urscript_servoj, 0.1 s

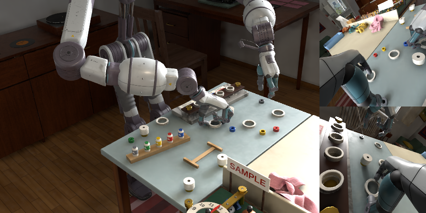R joints 53 45 -68 96 58 -42 -3, 645 -128 785, 1 0 -100, 64 77 1, 30, tips 24 23 137, 24 92 137, 9 55 86. L joints 63 44 -71 97 48 -50 26, 711 129 858, -1 -1 -100, -87 50 1, 43, tips 22 -13 152, 22 -98 147, 9 -55 93. Torso joints 550. Base. Camera 1504 -1176 1673, -65 57 -51, 68 73 -6
servoj([0.9316, 0.7907, -1.1851, 1.6818, 1.0148, -0.7412, -0.0601]) # right
rq_move(191) # right
set_thumb([0.024, 0.023, 0.137]) # right
set_index([0.024, 0.092, 0.137]) # right
set_middle([0.009, 0.055, 0.086]) # right
servoj([1.0991, 0.7670, -1.2468, 1.6862, 0.8334, -0.8678, 0.4542]) # left
rq_move(163) # left
set_thumb([0.022, -0.013, 0.152]) # left
set_index([0.022, -0.098, 0.147]) # left
set_middle([0.009, -0.055, 0.093]) # left
set_torso([0.550])
set_base([0.000, 0.000, 0.0000])

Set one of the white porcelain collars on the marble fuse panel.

servoj([0.9379, 0.8012, -1.1743, 1.7100, 1.0072, -0.7641, -0.0335]) # right
rq_move(223) # right
set_thumb([0.024, 0.028, 0.136]) # right
set_index([0.025, 0.087, 0.135]) # right
set_middle([0.009, 0.055, 0.083]) # right
servoj([1.0994, 0.6756, -1.2226, 1.5500, 0.7584, -0.8830, 0.5268]) # left
rq_move(177) # left
set_thumb([0.023, -0.017, 0.150]) # left
set_index([0.023, -0.094, 0.144]) # left
set_middle([0.009, -0.055, 0.092]) # left
set_base([0.000, 0.000, 0.0001])
